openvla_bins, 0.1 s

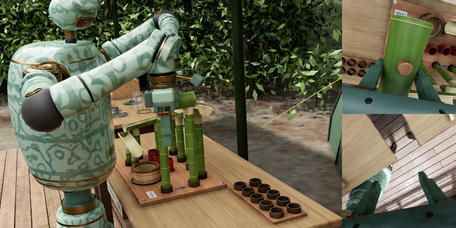R -7 53 1011, 9 97 24, -2 25 -97, 70. L 7 -42 1507, 6 96 28, -33 -24 91, 55. Base. Camera 660, -8 -97 -23

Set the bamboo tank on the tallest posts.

128 128 128 128 128 128 162 128 128 128 129 128 128 166 128 128 128
